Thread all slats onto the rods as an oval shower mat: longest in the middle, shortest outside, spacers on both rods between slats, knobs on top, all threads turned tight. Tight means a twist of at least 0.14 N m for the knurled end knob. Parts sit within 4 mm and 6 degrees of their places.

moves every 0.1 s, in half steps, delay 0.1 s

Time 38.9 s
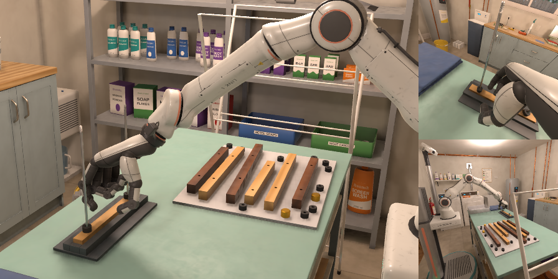C520 R442646523490594467404500529039t524527668i524612673m508562627r486557594l470555585e562532507

Rt498466503i505525501m501578537
Rt497484498i506507499m502545512
Rt497494498i505504499m501523500
hold
hold
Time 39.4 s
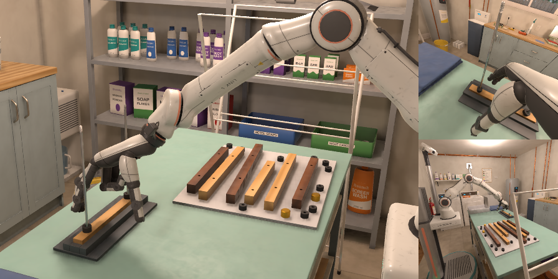C520 R442646523490594467404500529136t521485675i533647677m509646678r486557594l470555585e562532507

hold
R524498512503500500500t500510501i500492501m500494500
R551498527504500499500t500515501i500486501m500488500
R573496543504502499500t500516501i500487500m500487500
R586498550505502496500t500513500i500489500m500487500
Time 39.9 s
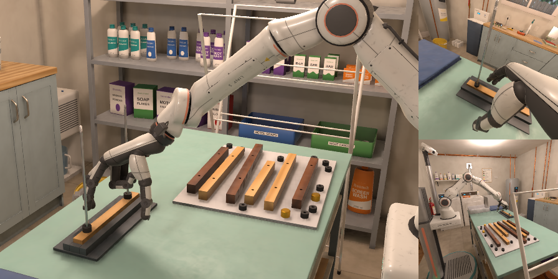C520 R449646527490595469404499529119t521497676i534637678m509639678r486557594l470555585e565530507

R594498554506500495500t500514500i500488500m500487500
R594498551508500497500t500514500i500487500m500488500
R594500551505500496500t500513500i500488500m500488500
R596500553505500496500t500511500i500488500m500488500
R597500554506500495500t500509500i500488500m500488500
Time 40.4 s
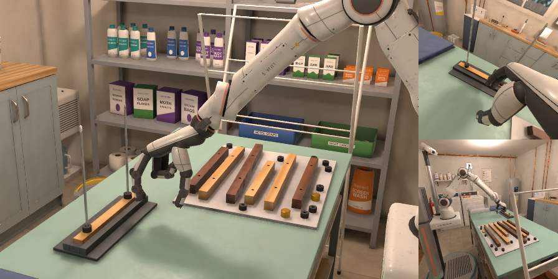C520 R474646542491596475405499531078t521518676i534617678m509619678r486557594l470555585e578520510

R594500551506500495500t500508500i500488500m500488500
R596500553506500495500t500508500i500488500m500488500
R596500553506500495500t500509500i500488500m500489500
R593500552506500495500t500509500i500495500m500489500
R596500553506500495500t500508500i500495500m500496500
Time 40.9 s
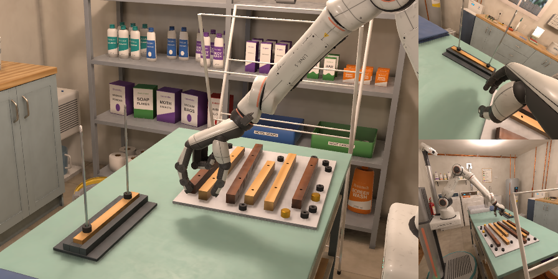C520 R500646557493598482405499532045t521532677i534598678m509600678r486557594l470555585e591513512

R594500551506500495500t500503500m500496500
R594500554506500495500t500499500i500499500m501500500
R596500553506500495500t501505499i500497499m500496499r500500499l500500499
R593500552506500495500t500502500i500499500m500499500r499500500l501500500
R593500552506500495500t500504500i500498500m500498500l500500499
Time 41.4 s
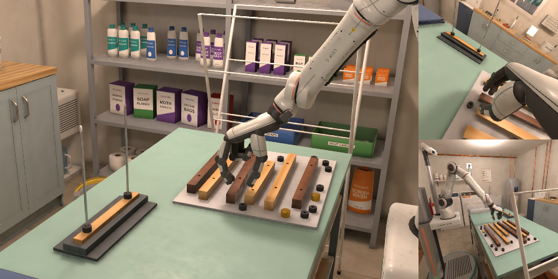C520 R526646572495599488405499532033t522539676i534594678m509594677r486557593l470555584e602510514

R596500553506500495500t501509498i499495499m500496499r500501496l500501497
R594502551506500495500t500499500i500501500m500501500r500500501l500500501
R596504553506500495500m500502501l501500501
R594506554506502495500
R594508554506502495500
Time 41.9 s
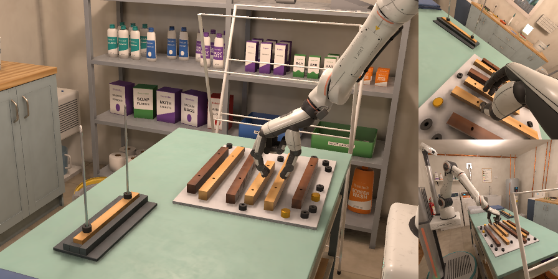C520 R552647587497600494405499533032t521540676i534594678m509594678r486557594l470555584e611509517

R590512552506500495500
R585512548506500495500
R569512538
R547508525505502496500
R524504512
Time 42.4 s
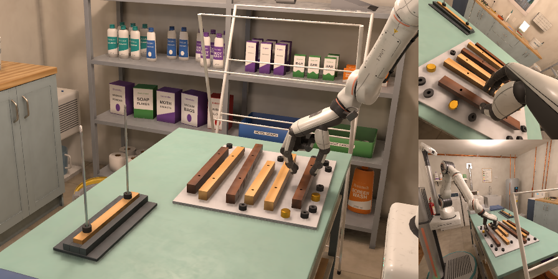C520 R574650600498600499406499533034t521539676i534594678m509594678r486557594l470556584e618511523

R507500502500500497500
hold
hold
hold
hold
R498500497
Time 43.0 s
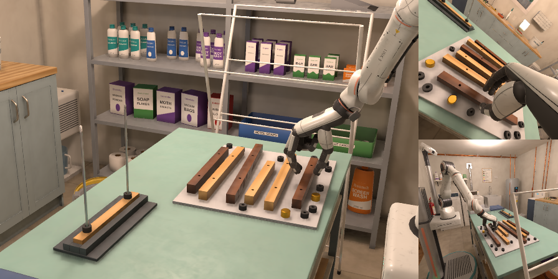C520 R575650601500600500406500534034t521539676i534594678m509594678r486557594l470556584e619512524

hold
hold
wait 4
R499516498
R499532498
R499538498
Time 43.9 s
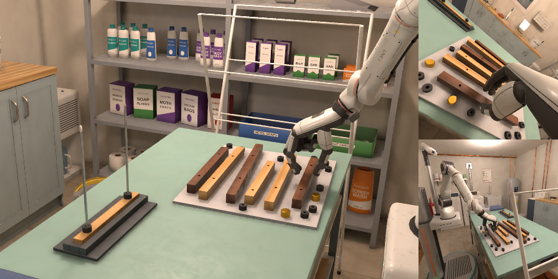C520 R575652601500600500406500534034t521539676i534594678m509594678r486557594l470556584e619512525

R499532498
R500518497
hold
hold
hold
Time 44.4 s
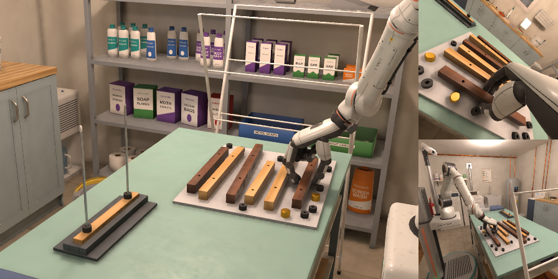C520 R575659600500600500406500534033t521539676i534594678m509594678r486557594l470556584e618515530

Rt500502500i500498500m500497500
Rt500504500i500496500m500495500
Rt500504500i500496500m500495500
Rt500504500i500496500m500495500
Rt500503500i500496500m500495500
Rt500498500i500495500m500499499
